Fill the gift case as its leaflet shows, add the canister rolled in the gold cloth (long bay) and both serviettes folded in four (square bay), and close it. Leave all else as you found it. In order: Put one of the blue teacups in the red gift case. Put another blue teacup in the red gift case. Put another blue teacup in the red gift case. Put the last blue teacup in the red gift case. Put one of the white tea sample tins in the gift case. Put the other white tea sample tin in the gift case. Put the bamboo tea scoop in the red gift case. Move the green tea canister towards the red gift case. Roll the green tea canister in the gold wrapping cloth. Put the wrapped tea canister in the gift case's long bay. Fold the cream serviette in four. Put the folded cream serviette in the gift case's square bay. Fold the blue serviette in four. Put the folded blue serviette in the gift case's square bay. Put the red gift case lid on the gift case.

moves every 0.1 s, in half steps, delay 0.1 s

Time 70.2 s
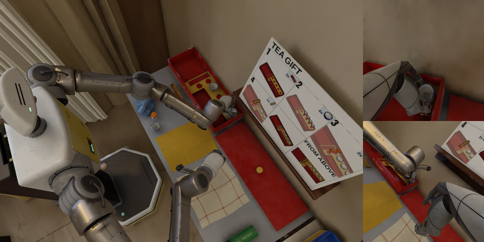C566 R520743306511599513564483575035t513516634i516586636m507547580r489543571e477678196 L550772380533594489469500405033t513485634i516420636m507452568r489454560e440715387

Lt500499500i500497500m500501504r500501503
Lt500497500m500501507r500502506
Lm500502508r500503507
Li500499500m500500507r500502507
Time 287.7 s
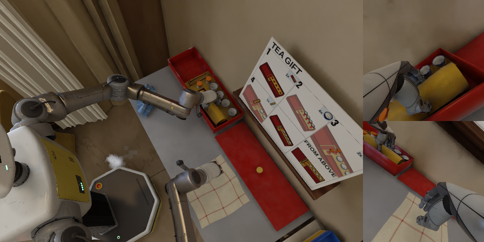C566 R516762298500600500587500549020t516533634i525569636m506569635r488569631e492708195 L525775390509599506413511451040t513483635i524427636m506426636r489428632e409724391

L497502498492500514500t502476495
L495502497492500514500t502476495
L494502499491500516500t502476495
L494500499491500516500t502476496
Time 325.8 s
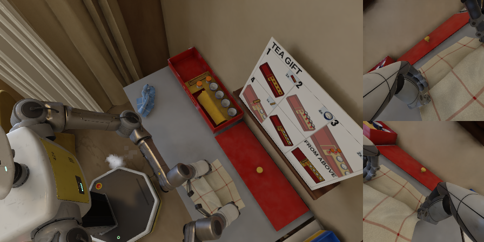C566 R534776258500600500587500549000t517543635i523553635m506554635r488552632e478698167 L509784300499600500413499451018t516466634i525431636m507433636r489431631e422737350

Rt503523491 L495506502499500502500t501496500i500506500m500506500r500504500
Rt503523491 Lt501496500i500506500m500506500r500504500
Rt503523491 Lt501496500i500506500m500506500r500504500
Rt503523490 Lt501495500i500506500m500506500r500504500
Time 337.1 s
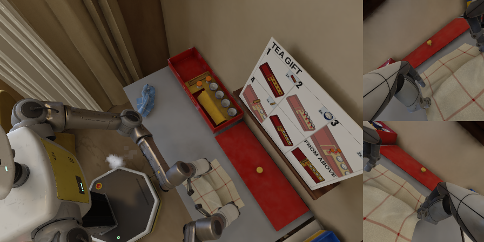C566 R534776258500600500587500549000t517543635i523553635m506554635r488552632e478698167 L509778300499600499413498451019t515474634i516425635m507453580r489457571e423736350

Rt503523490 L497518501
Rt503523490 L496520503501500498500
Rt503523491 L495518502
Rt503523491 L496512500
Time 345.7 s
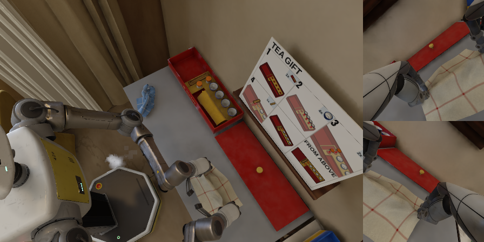C566 R534770258500600500587500549000t517543635i523553635m506554635r488552632e478694166 L509769300499600500413500451000t517458633i519443634m507452568r489453561e424734350

R496444503t503523491 L497444501t501487495e517478503
R495444502t503523490 L496444503t501487495e514478503
R495444502498502499500t503523490 L495444504t501487495e518468512
R490444506t503523491 L489446508500500500500t501487495e520460525
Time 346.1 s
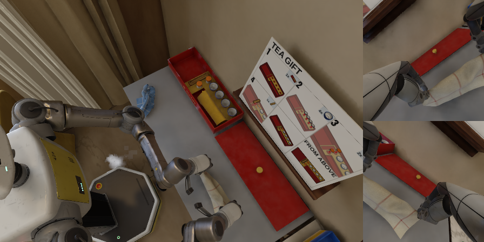C566 R533758258500600500587500549000t517543635i523553635m506554635r488552632e479687165 L509758300500600500413500451000t517458633i519443634m507452568r489453561e428729352

R485448510500500500500t503523491 L485448510t501487495e521456532
R480454519t503523491 L480454519t501487495e514458540
R474462527t503523491 L474462527t501487495e508460548
R469474535t503523491 L469478535t501487495e497468554
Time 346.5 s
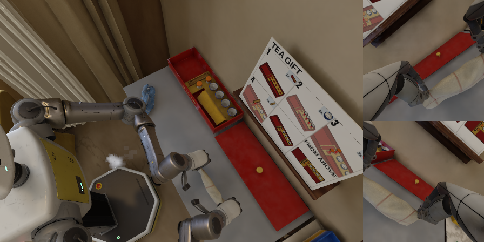C566 R530748261501600500587500548000t517543635i523553635m506554635r488552632e479681165 L506748303500600500413500451000t517458633i519442634m507452568r489453561e431721359

R466488540t503523491 L466490540t501487495e491472557
R464496544t503523490 L464496544t501487495e487474559
R464498544t503523490 L464498544t501487495e481486554
R462500543t503523490 L465498542t501487495e476500544
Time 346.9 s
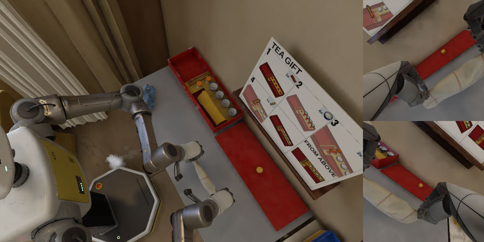C566 R524746269500600500587500549000t517543635i523553635m506554635r488552632e482684169 L499746312500600500413500451000t517458633i519443634m507452568r489453561e430715372

R465498542t503523491 L465498542t501487495e473504540
R464498544t503523491 L463500541t501487495e470506541
R464498544t503523491 L464500544t501487495e469506540
R464498544t503523491 L464498544t501487495e469504540
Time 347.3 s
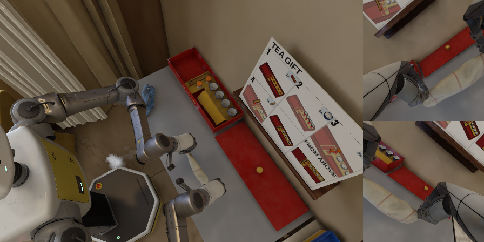C566 R516746278500600500587500548000t517543635i523553635m506554635r488552632e487689176 L492746321500600500413500451000t517458633i519443634m507452568r489453561e424716381

R465498542t503523491 L465498542t501487495e469504540
R465500542t503523491 L465498542t501487495e468504537
R465498542t503523490 L465498542t501487495e465502538
R464498544t503523490 L465500542t501487495e462500539
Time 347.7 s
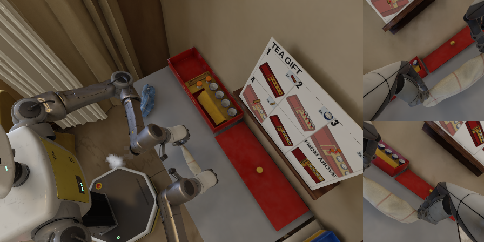C566 R509746288500600500587500548000t517543635i523553635m506554635r488552632e491695184 L485746330500600500413500451000t517458633i519443634m507452568r489453561e416717390

R464498544t503523491 L465498542t501487495e461500538
R464498544t503523491 L465498542t501487495e461498538
R462498543t503523491 L465500542t501487495
R465500542t503523491 L465500542t501487495
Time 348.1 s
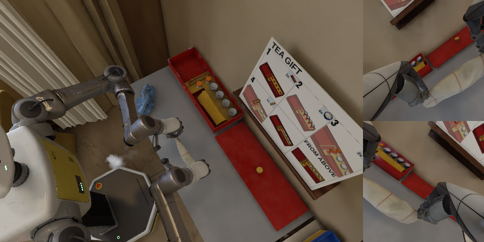C566 R502746297500600500587500549000t517543635i523553635m506554635r488552632e494701195 L478746340500600500413500451000t517458633i519443634m507452568r489453561e408717398

R465498542t503523491 L465498542t501487495
R464498544t503523490 L465498542t501487495
R464498544t503523490 L465500542t501487495
R465498542t503523491e508512559 L465498542t501487495
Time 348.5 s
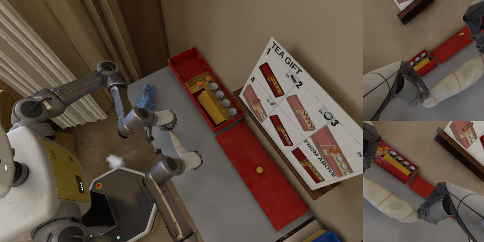C566 R495746306500600500587500548000t517543635i523553635m506554635r488552632e497706207 L470746349500600500413500451000t517458633i519443634m507452568r489453561e398717405

R466498540t503523491e507508557 L465498542t501487495
R471498532t503523491 L472498533t501487495
R480498523t503523491 L478498522t501487495e471490518
R489500512t503523491 L488500509t501487495e485492510
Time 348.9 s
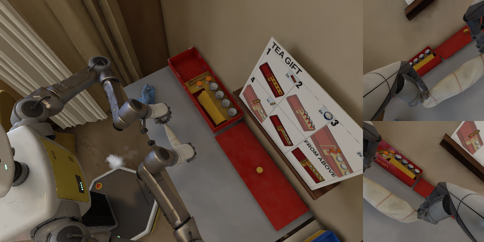C566 R489746314500600500587500549000t517543635i523553635m506554635r488552632e498708219 L464746357500600500413500451000t517458633i519443634m507452568r489453561e388715412

Rt503523490 L496500503t501487495
Rt503523490 Lt501487495
Rt503523491 Lt501487495
Rt503523491 Lt501487495
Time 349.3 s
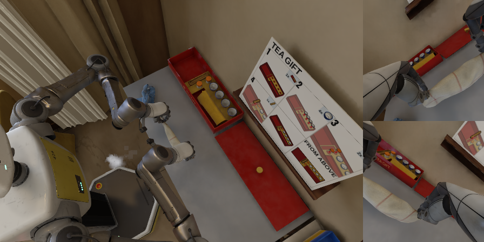C566 R488746315500600500587500548000t517543635i523553635m506554635r488552632e498709221 L463746358500600500413500451000t517458633i519443634m507452568r489453561e386714413

Rt503523491 Lt501487495
R499498497t503523491 Lt501487495
R497500496t503523491 L499498497t501487495
Rt503523490 Lt501487495
Rt503523490 Lt501487495
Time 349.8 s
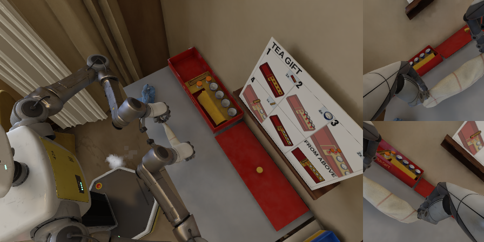C566 R488746315500600500587500549000t517543635i523553635m506554635r488552632e498709221 L464746358500600500413500451000t517458633i519443634m507452568r489453561e386714413

Rt503523491 Lt501487495
Rt503523491 Lt501487495
Rt503523491 Lt501487495
R495502497t503523491 L493502496t501487495
R491506495t503523491 L490506494t501487495
R486514492t503523490 L486514492t501487495
R486520492t503523490 L486520492t501487495
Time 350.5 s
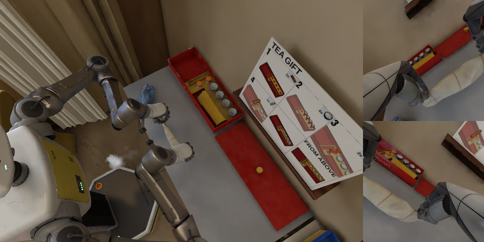C566 R487747315500600500587500549000t517543635i523553635m506554635r488552632e497710220 L462747357500600500413500451000t517458633i519443634m507452568r489453560e386715413

R495522497499498502500t503523491 L497524498t501487495
R507522504498498503500t503523491 L509522505496500503500t501487495
R515522506498500503500t503523491 L517520510t501487495
R517520510500500504500t503523491 L521520512498500503500t501487495
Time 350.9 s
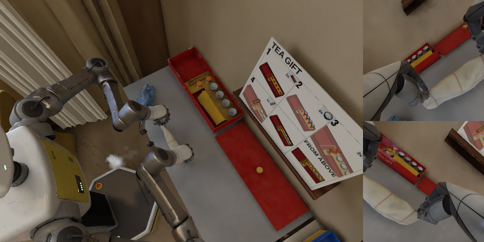C566 R487753315499600499587502549000t517543635i523553635m506554635r488552632e496712219 L463752357499600499413498451000t517458633i519443634m507452568r489453561e384718412

R519518511498500503500t503523491 L519520511498500503500t501487495
R517518510498500503500t503523490 L517518510498500503500t501487495
R517518510498500503500t503523490 L516518512498500503500t501487495
R517518510498500503500t503523491 L519518511498498503500t501487495
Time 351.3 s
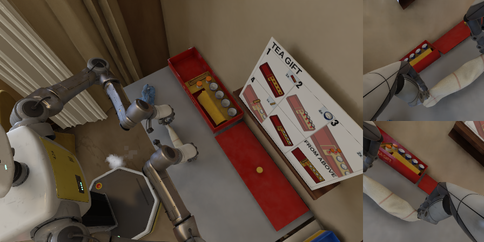C566 R491757317495600497587505549000t517543635i523553635m506554635r488552632e496713220 L467757360495600497413494451000t517458633i519443634m507452568r489453561e385718412

R520518509498500503500t503523491 L519520511t501487495e507498499
R519518511t503523491 L519520511499500502500t501487495
R517518510501500503500t503523491 L519518511498500503500t501487495
R517520510500500504500t503523491e502496508 L519518511496500503500t501487495
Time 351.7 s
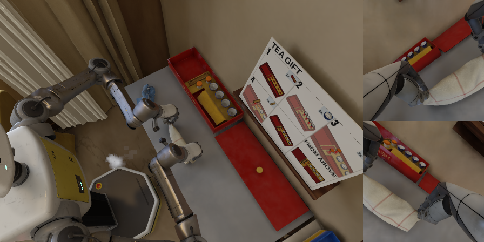C566 R496762319493600496587508549000t517543635i523553635m506554635r488552632e496714221 L472762362492600496413491451000t517458633i519443634m507452568r489453561e386718411

R517520510498500503500t503523491e503496511 L517518510496500503500t501487495
R517518510498500503500t503523490 L517520510498500503500t501487495
R517518510498500503500t503523490 L519520511t501487495
R517518510498502503500t503523490 L519520511499500502500t501487495
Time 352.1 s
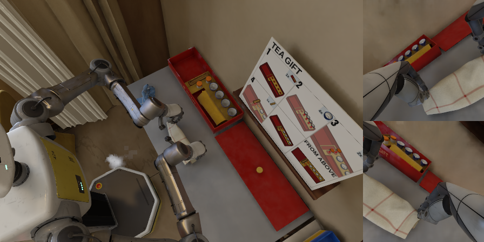C566 R500767322489599494586513549000t517543635i523553635m506554635r488552632e496714223 L477767365489599494414488451000t517458633i519443634m507452568r489453561e388719410

R517520510498500503500t503523491 L518518512498500503500t501487495
R517518510499500502500t503523491 L519518511496500503500t501487495
R517518510499500502500t503523491 L519520511496500503500t501487495
R517520510498500503500t503523491 L517520510498500503500t501487495
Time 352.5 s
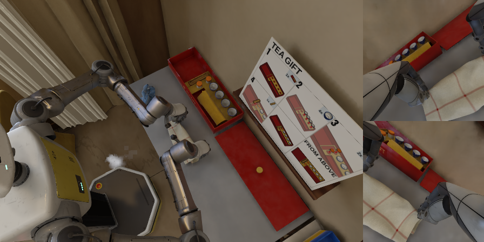C566 R504771324487599492586515548000t517543635i523553635m506554635r488552632e496715225 L481771367487599492414485451000t517458633i519443634m507452568r489453561e390719409

R517520510498500503500t503523491 L516518512t501487495
R517518510498500503500t503523491 L519518511499500502500t501487495
R517518510498500503500t503523490 L519518511498500503500t501487495
R519518511t503523490 L519518511498500503500t501487495
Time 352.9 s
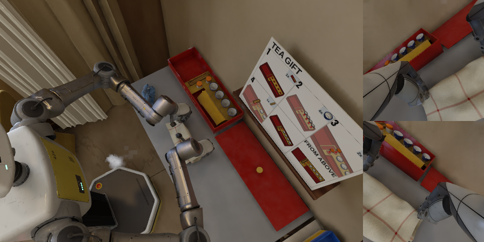C566 R508775326484598490585519548000t517543635i523553635m506554635r488552632e495715228 L485776370484598491414481452000t517458633i519443634m507452568r489453561e392720407

R519518511498500503500t503523491 L521518512498500503500t501487495
R519516511497500505500t503523491 L521516512498500503500t501487495
R521514512497500505500t503523491 L521514512498500503500t501487495
R521514512498502503500t503523491 L521514512498500503500t501487495e522492489
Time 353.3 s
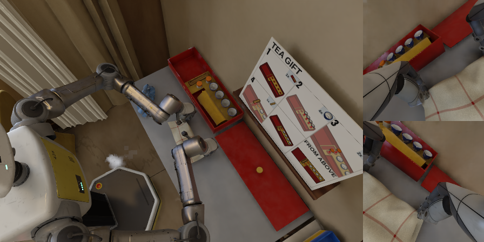C566 R512780329480597488585523548000t517543635i523553635m506554635r488552632e495716232 L490780372481597489415478452000t517458633i519443634m507452568r489453561e396720405

R517510510498500503500t503523491 L517510510498500503500t501487495
R512506507t503523490 L512506507499500502500t501487495
Rt503523490 L505502503t501487495
Rt503523490 L502498501498500499500t501487495
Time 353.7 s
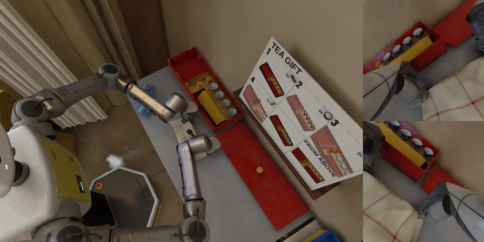C566 R516782331478597487584526548000t517543635i523553635m506554635r488552632e495716236 L493782374478597488416475452000t517458633i519443634m507452568r489453561e399719403

R498498499t503523491 Lt501487495
Rt503523491 Lt501487495
R498498499t503523491 L497498498t501487495
R493492496503502499500t503523491 L491494495503500499500t501487495
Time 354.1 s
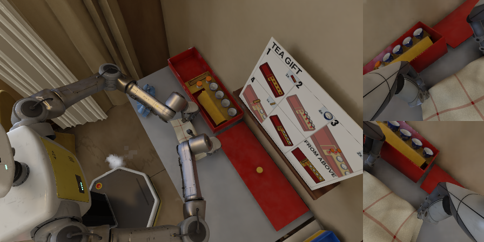C566 R516782331478597487584526548000t517543635i523553635m506554635r488552632e495716236 L493782374478597487416474453000t517458633i519443634m507452568r489453561e400719403

R486484492504502497500t503523491 L486486492504500497500t501487495
R480476487504500493500t503523491 L477476487504500493500t501487495
R474470485505500491500t503523490e505492480 L470470483505500491500t501487495
R470468483505500491500t503523490 L469470482507500492500t501487495
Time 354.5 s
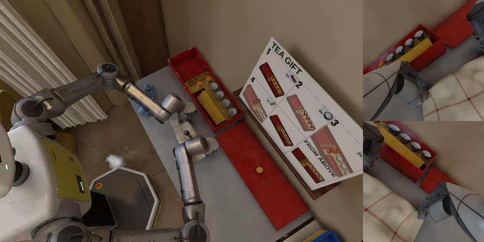C566 R513779329481598490585521548000t517543635i523553635m506554635r488552632e495716233 L490779373482598489415479452000t517458633i519443634m507452568r489453561e397719404

R470468483504500493500t503523490 L469470482506500494500t501487495
R472470484503500495500t503523491 L471468482503500495500t501487495
R472468484502500497500t503523491 L472468484502500497500t501487495
R472466484502500497500t503523491 L472466484502500497500t501487495
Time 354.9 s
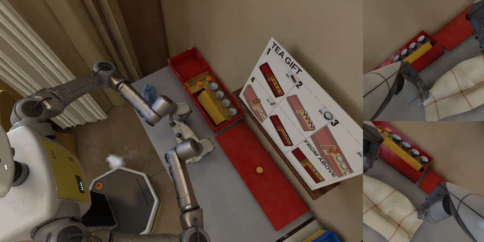C566 R508772326487599493586515548000t517543635i523553635m506554635r488552632e496715228 L484772369487599493414485451000t517458633i519443634m507452568r489453560e392719407

R472466484t503523491 L470466483t501487495
R472466484502500497500t503523490 L470466483504500497500t501487495
R472466484502500497500t503523490 L472468484t501487495e494488510
R472468484500500496500t503523490 L473468483502502497500t501487495e494488510
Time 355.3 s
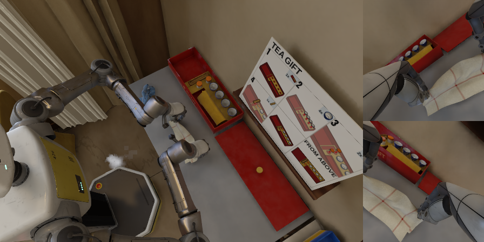C566 R502765323490599495587511548000t517543635i523553635m506554635r488552632e496713224 L478765366490599495414489451000t517458633i519443634m507452568r489453560e389718409

R474468485500500496500t503523491 L473468483502502497500t501487495e495490509
R472468484502500497500t503523491 L470466483502500497500t501487495
R472466484t503523491 L470466483t501487495
R472468484501500498500t503523490e505486496 L470468483502500497500t501487495
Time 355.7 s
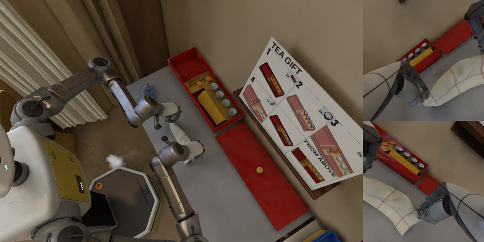C566 R496758320493600497587508548000t517543635i523553635m506554635r488552632e497712222 L472758363493600496413492451000t517458633i519443634m507452568r489453561e388716411

R472468484502500497500t503523490e505486496 L472468484502500497500t501487495
R470470483500500496500t503523490 L470470483504500497500t501487495
R469472482500500496500t503523491 L470470481504500497500t501487495
R467474481502500497500t503523491 L468472480502500497500t501487495
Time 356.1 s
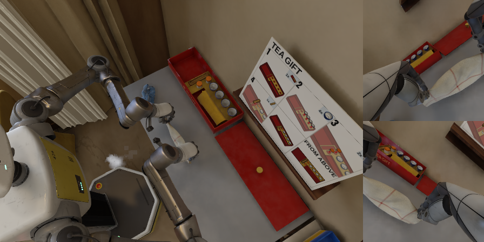C566 R490752317496600498587505548000t517543635i523553635m506554635r488552632e497710220 L466752359496600498413495451000t517458633i519443634m507452568r489453561e386715413

R467476481502500497500t503523491 L465474480502500497500t501487495
R467476481502500497500t503523490 L465476480502500497500t501487495
R467478481502500497500t503523490 L465478480t501487495
R470482483t503523490 L471482482503500499500t501487495
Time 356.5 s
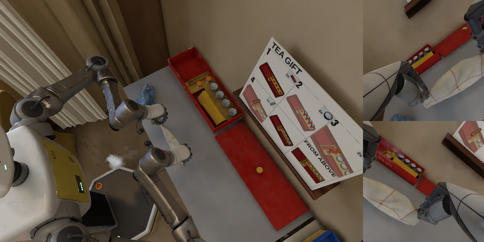C566 R484746313499600500588501548000t517543635i523553635m506554635r488552632e497710220 L459747356499600499413499451000t517458633i519443634m507452568r489453561e385715413

R479486488t503523491 L480486487503500499500t501487495
R488490493498500499500t503523491 L490492494t501487495
Rt503523491 L495496497t501487495
Rt503523490 Lt501487495
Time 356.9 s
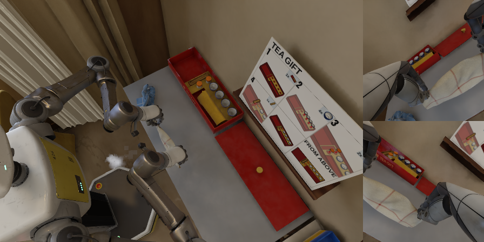C566 R480744311500600500588500548000t517543635i523553635m506554635r488552632e497710220 L456744354500600500413500451000t517458633i519443634m507452568r489453561e386716412

Rt503523490 Lt501487495
Rt503523490 Lt501487495
Rt503523491 Lt501487495
Rt503523491 Lt501487495
